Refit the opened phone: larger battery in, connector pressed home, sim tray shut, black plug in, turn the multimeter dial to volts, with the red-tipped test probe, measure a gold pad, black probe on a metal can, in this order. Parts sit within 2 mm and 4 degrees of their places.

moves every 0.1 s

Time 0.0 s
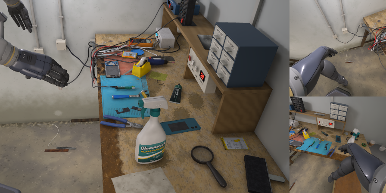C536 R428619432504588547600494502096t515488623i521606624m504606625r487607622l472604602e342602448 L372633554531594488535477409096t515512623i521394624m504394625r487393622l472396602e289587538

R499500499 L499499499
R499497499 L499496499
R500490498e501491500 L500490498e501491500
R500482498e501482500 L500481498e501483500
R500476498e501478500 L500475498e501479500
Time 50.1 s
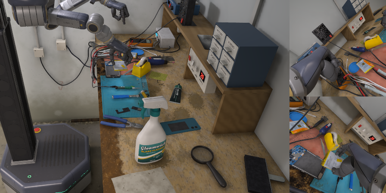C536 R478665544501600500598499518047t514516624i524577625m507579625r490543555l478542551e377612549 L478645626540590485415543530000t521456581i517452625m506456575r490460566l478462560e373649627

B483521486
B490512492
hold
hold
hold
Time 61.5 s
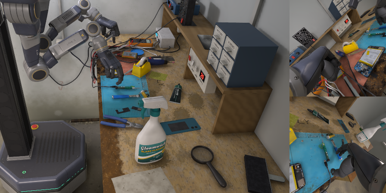C536 R474672517500600500576500434056t515511624i524582625m506582625r490540566l479539560e390658507 L468659591535593487412537531000t521456581i517452625m506456575r490460566l478462560e378655562

hold
Re494497510
Re489493520
R499499500e487491524
Re486488527
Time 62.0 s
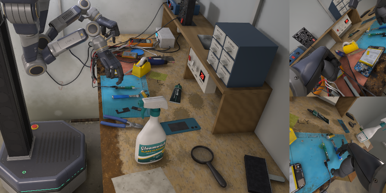C536 R474672517500600500576500435056t515511624i524582625m506582625r490540566l479539560e386656514 L468659591535593487412537531000t521456581i517452625m506456575r490460566l478462560e378655562

Re486485529
Re487483531
Re488480532
Re489477532
Re490474532
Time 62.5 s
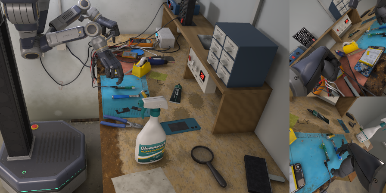C536 R474672516500600500576500435056t515511624i524582625m506582625r490540566l479539560e379646530 L468659591535593487412537531000t521456581i517452625m506456575r490460566l478462560e378655562

Re493479525
hold
R499500499
hold
hold
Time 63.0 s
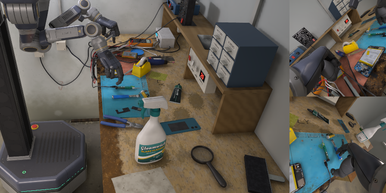C536 R474672517500600500576500434056t515511624i524582625m506582625r490540566l479539560e377640537 L468659591535593487412537531000t521456581i517452625m506456575r490460566l478462560e378655562

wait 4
Rt500499500i500501500m500499500
Rt499495501i498507501m499490497
Rt499486501i495516501m499471480
Rt500480499i494520499m499465461
Rt501482498i494515497m500474459
Rm500491472
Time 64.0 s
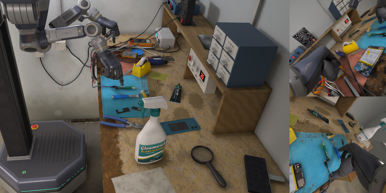C536 R474672516500600500576500434065t515495625i518601626m505549596r490540566l479539560e377640536 L468659591535593487412537531000t521456581i517452625m506456575r490460566l478462560e378655562

Rm501497490
Rm501499494
Rm501499496
L499500499e496501503
Le490504513
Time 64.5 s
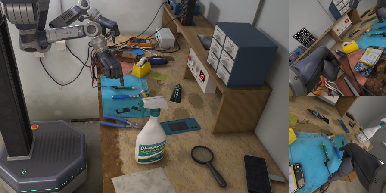C536 R474672516500600500576500434072t515488623i516605624m506544575r490540566l479539560e377640536 L468659591535593487412537531000t521456581i517452625m506456575r490460566l478462560e378655563

Le486507520
Le487507521
Le489505519
Le491504516
Le492503514
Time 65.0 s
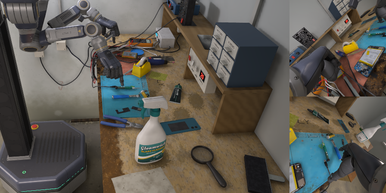C536 R474672517500600500576500434072t515488623i516605624m506543575r490540566l479539560e377640536 L468659591535593487413537531000t521456581i517452625m506456575r490460566l478462560e371658573

Le493503513
Le494502511
Le495502510
Le496502509
Le496502509
